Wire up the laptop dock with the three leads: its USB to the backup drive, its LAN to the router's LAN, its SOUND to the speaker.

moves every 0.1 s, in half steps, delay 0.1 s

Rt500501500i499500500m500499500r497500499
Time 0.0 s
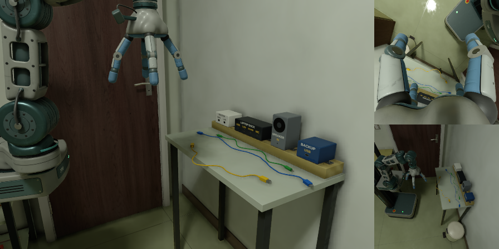C515 R474511417500600500475500597160t500407658i593500658m500593658r407500658e408471405

Rt500509501i498500500m500498500r483500491
Rt500523505i480500506m500480506r482500490
Rt500525505i480500506m500480506r484500491
Rt500523502i480500505m500480505r488500492
Rt500517499i480500503m500480503r492500494
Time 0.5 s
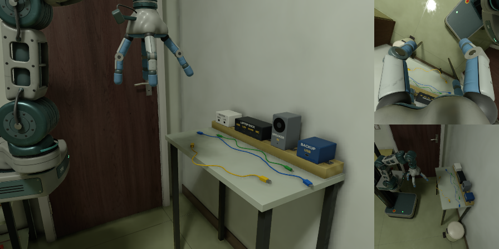C515 R474511417500600500475500597127t500430662i577500663m500577663r389500648e408471405

Rt500513497i480500502m500480502
Rt500512496i480500501m500480501
Rt500509497i480500500m500483500
Ri480500499m500487499
Ri480500497m500491498
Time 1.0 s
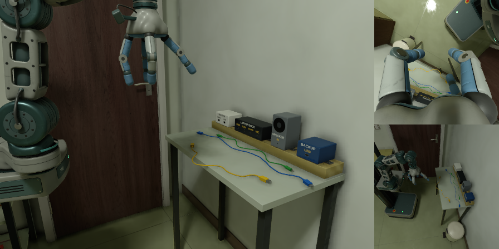C515 R474511417500600500475500597079t500451658i548500665m500549665r383500643e408471405

Ri480500496m500493498
Ri481500495m500494498
Ri481500494m500494498
Ri482500493m500494498 B503500503
Ri482500492m500494497 B511500512
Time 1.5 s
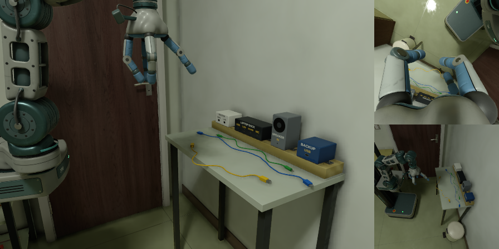C515 R475511417500600500475500597067t500452658i516500658m500538662r382500643e408471405

Ri483500491m500495497 B521500524
R504502504i483500490m500495497 B532501536
Ri484500489 B542502546
R502500504i485500488 B550503555
Ri486500487m500499499 B556503560
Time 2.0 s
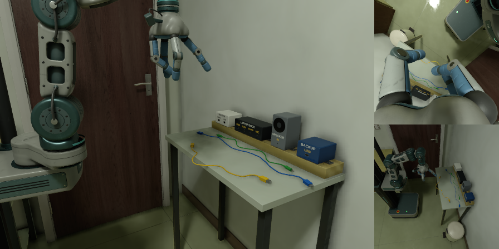C515 R493511441500600500461500592060t500452658i492500643m500531658r382500643e428471419

Ri488500487 B561504565
Ri491500489 B565504569
Ri494500491 B567504571
Ri496500493 B567504571
Ri498500493 B565504570
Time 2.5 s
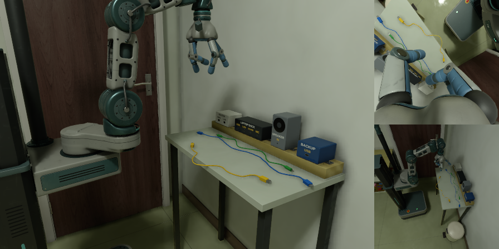C515 R517511490500600500439500579059t500452658i478500627m500531657r382500643e461471452

Ri498500494 B561504566
Ri499500494 B556504559
R498500499i499500494 B549503551
Ri499500494 B540502541
Ri499500494 B531502531
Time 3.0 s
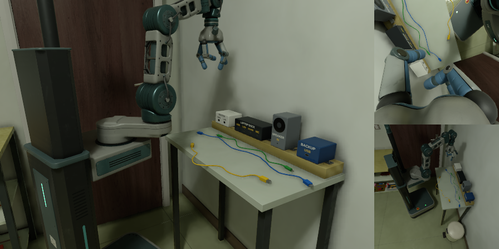C515 R527511531500600500424500565060t500452658i476500619m500531657r382500643e478471480

Ri499500494 B521501522
R499498497i500500494 B510501509
Ri500500494 B502501500
R499498494i500500494 B499501495
Ri500500494 B500501490
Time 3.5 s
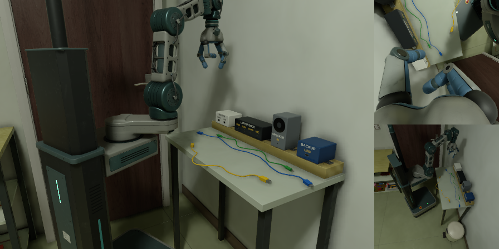C515 R528511541500600500421500561060t500452658i475500609m500531657r382500643e483471491

Ri500500494 B500501484
Ri501500494 B500501477
R499500497i501500494 B500501472
R501500498i501500495 B501501467
B501501462
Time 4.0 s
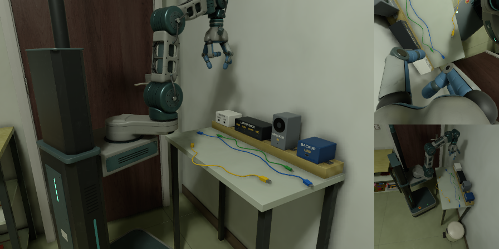C515 R533511533500600500426500567060t500452658i476500601m500531657r382500643e484471487

B501501456
Ri500500499 B501501452
R501500498 B501501448
B501501443
B501501439
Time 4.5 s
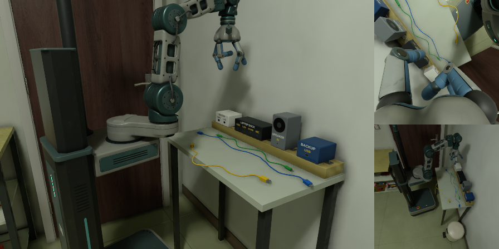C515 R543511511500600500441500581060t500452658i476500598m500531657r382500643e485471475

B501501435
B502501432
B502501428
B502501425
B502501422
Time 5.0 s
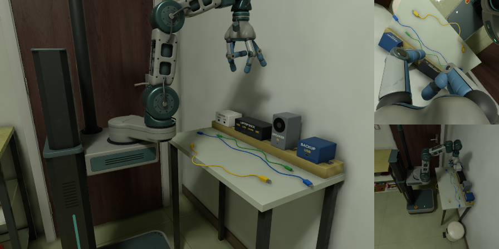C515 R548511479500600500464500593060t500452658i476500598m500531657r382500643e483471460

B502501420
B502501417
B502501415
B502501414
B502501414
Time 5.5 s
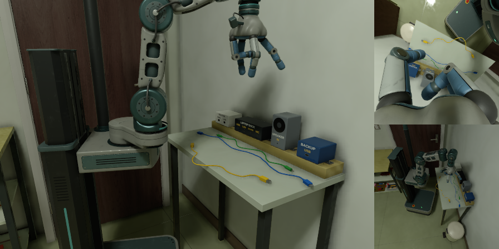C515 R544511442500600500494500600060t500452658i476500598m500531657r382500643e476471444

B503501414
B503501413
R500500500 B502501412
B502501412
R497498499 B503501414
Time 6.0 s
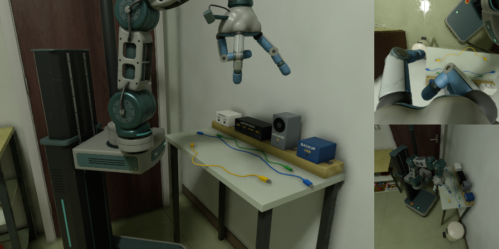C515 R527511406500600500527500596060t500452658i476500598m500531657r382500643e464471430

B503501416
B502502417
B502502419
B503502421
B503502424
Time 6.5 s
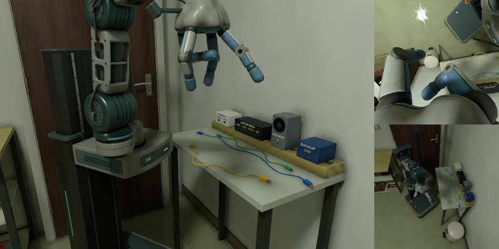C515 R504511382500600500552500585060t500452658i476500598m500531657r382500643e452471422

B502502426
B502502430
B503502435
B503502439
B503502442
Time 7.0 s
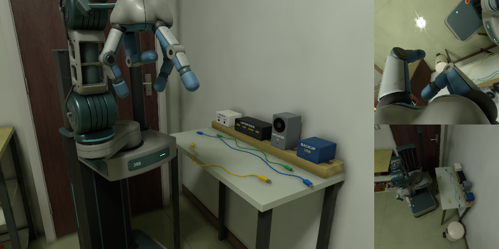C515 R475511364500600500574500567060t500452658i476500598m500531657r382500643e434471418

R500500500 B503502446
R502500501 B503503451
B503503455
B502503460
B502503465
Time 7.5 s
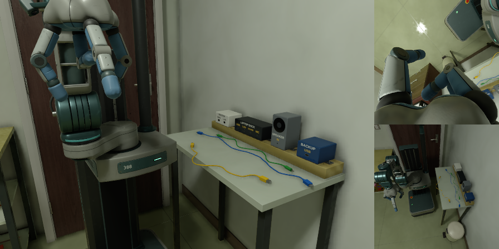C515 R454511357500600500585500552060t500452658i476500598m500531657r382500643e424471417

B502503472
R502500500 B501503477
B501503482
B501503488
R502500498 B501503493
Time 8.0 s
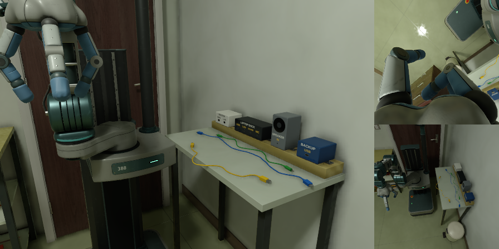C515 R445511355500600500589500545060t500452658i476500598m500531657r382500643e419471418

hold
hold
hold
B500500500
E510501
E530504
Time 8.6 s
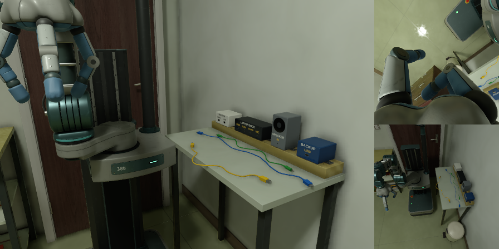C515 R444511354500600500589500545060t500452658i476500598m500531657r382500643e419471417

E558508
E588512
E615515
E638518
E654520
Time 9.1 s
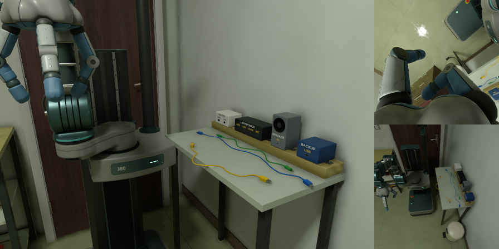C515 R444511354500600500589500545060t500452658i476500598m500531657r382500643e419471417

E664522
E666522
E661521
E648519
E629517
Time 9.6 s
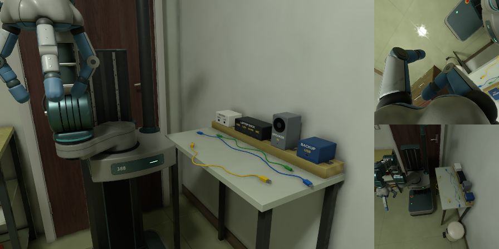C515 R444511354500600500589500545060t500452658i476500598m500531657r382500643e419471417

E604514
E574510
hold
hold
hold
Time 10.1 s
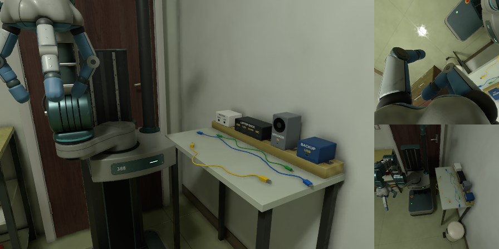C515 R444511354500600500589500545060t500452658i476500598m500531657r382500643e419471417

hold
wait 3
Rm500492501
Rm500487497
Rm500486496
Rm500485495
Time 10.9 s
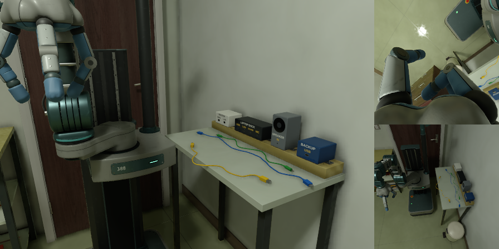C515 R444511354500600500589500545049t500452658i476500598m500520656r382500643e419471417

Rm500487495
Rm500487495
Rm500488495
Rm500488495
Rm500490495
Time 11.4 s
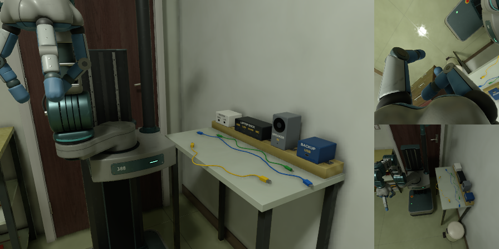C515 R444511354500600500589500545030t500452658i476500598m500501649r382500643e419471417

hold
hold
R502500501
R510500503
R523502505502498501500
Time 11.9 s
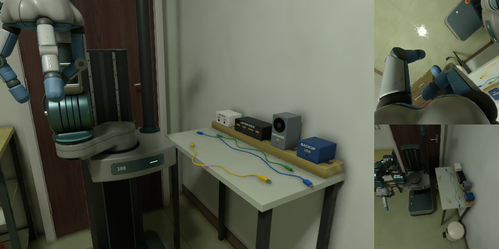C515 R444511355500600500589500545024t500452658i476500598m500495645r382500643e419471417

R541504511504498501500
R557508518503498503500
R575510528505496504500e520502490
R589512537505494504500e526504485
R600518547506494506500e534504486
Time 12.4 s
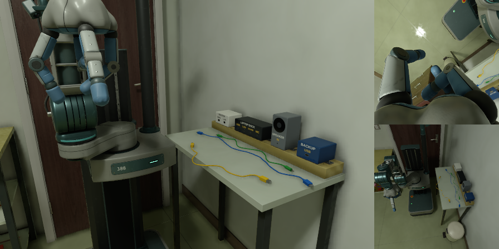C515 R461513361497600503588501547024t500452658i476500598m500495645r382500643e424471415

R614528562506496508500e546504488
R627542577505498510500e556506491
R636562592503498511500e566510492
R639584608502500513500
R633612629499502515500
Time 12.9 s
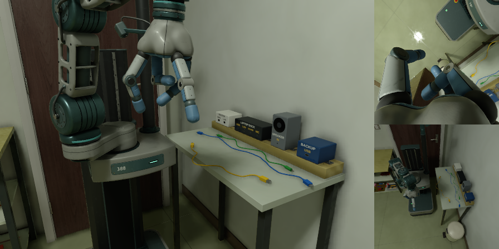C515 R494527382486599506586509549024t500452658i476500598m500495645r382500643e440473412

R621640651498504514500
R605672683496500511500
R580700719498488508500
R555704747507462498500
R536680758523422487500
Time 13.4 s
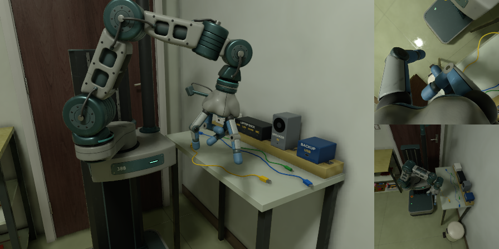C515 R518572433476597502579518558024t500452658i476500598m500495645r382500643e468480423

R531636741537386476500
R532588706541374469500
R532552672541378465500
R528530652537384464500e530512552
R523520642533388462500e526508548
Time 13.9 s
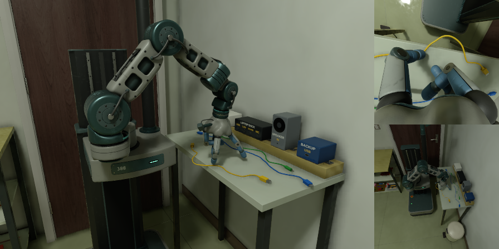C515 R526594485491598516488483598024t500452658i476500598m500495645r382500643e484488443

R516514638531394462500e524508548
R505512634529398461500
R497516633527402461500
R490516629527406462500t500497501
R482514622526412464500t500496502e522518549
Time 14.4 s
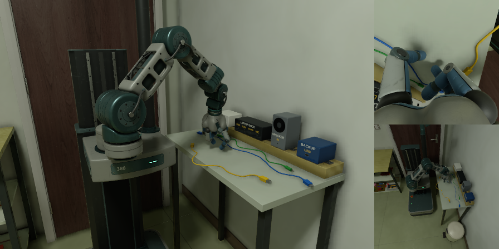C515 R528595517501594533416483551022t500454657i476500598m500495645r382500643e488490453

R478510613526418464500t500494502
R475506603524426466500t500495502
R472500592521434467500t500498501
R472496579521442469500t500502499e508512534
R473494569517450472500t500504499e507508532
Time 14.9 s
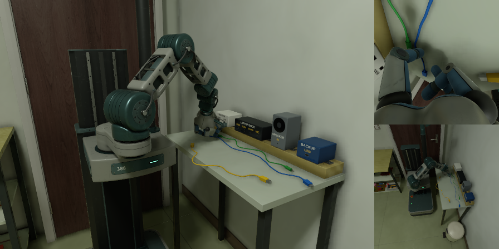C515 R520596547499585552403511481027t500449659i476500598m500495645r382500643e491495467

R475494557514458475500e504504527
R478496548513466479500t500502499
R482496536512474483500
R487496527508480488500
R491498516504488493500
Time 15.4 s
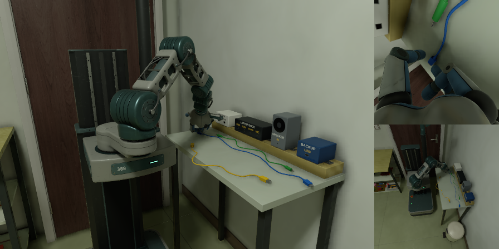C515 R514595559497580560416531455023t500453657i476500598m500495645r382500643e492496472

R498500508501496496500
hold
hold
hold
R499506497
R499514497
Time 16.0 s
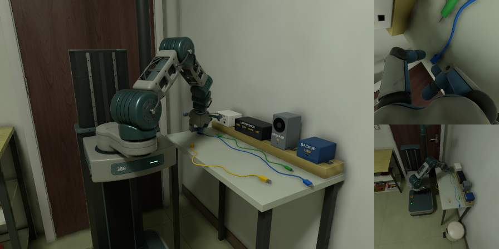C515 R514595560497580561417532454023t500453657i476500598m500495645r382500643e492496473

R498522499
R498526499
R500522500502502501500
R500514500
R500508500
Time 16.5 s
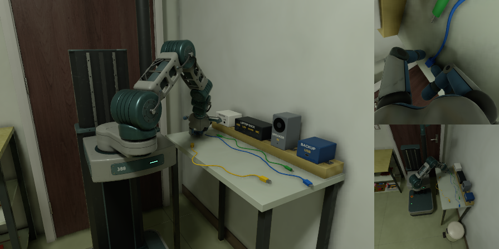C515 R514601560498579561417532455023t500453657i476500598m500495645r382500643e493499475

hold
hold
hold
Rt500517500m500502502
hold
Rm500503503
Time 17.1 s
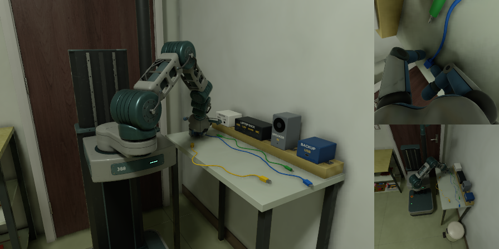C515 R514601560498579561417532455014t500461658i476500598m500494644r382500643e493499475

Rt500511499
Rt500515497m500501501
Rt500518496m500499500
Rt500519494m500497498
R494508498497498501500t500519492m500495496
Rt500518490m500492493
